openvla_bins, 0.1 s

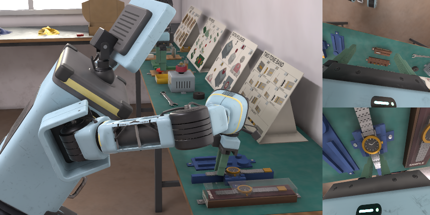R 180 191 1503, -18 94 29, 14 32 -94, 21. L -1 -162 1786, 0 95 31, -13 -31 94, 110. Base. Camera 693, 0 -95 -31

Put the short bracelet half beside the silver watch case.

128 128 128 128 128 128 0 128 128 128 128 128 128 255 128 128 128
